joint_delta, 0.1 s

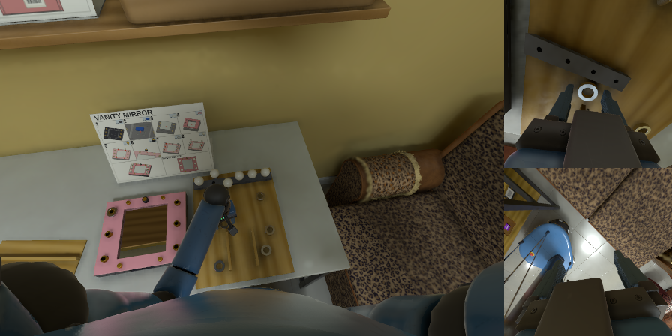R joints 99 -8 117 0 -109 -76, 32 -511 117, 0 0 -100, -40 -92 0, 94. L joints -16 -3 96 0 -93 40, 400 123 28, -1 0 -100, 40 -92 0, 54. Torso joints 772. Base. Camera 100 3 884, 54 3 -84, 5 -100 0

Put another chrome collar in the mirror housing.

L500501486500514500500 B500500500
